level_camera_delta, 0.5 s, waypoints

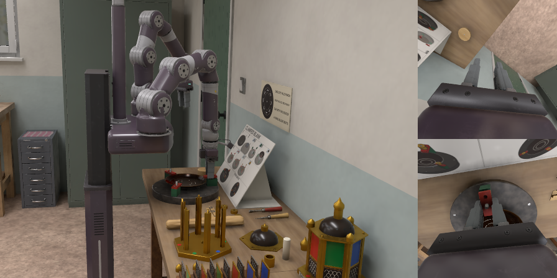R 20 569 1853, 1 100 1, 22 1 -97, 24. L -114 312 2202, 7 100 7, -66 -1 75, 34. Base. Camera 1470, 1 22 98, 100 -3 0

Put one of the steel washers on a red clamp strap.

R500505500499501500515 L499500499500501500500 B500500500
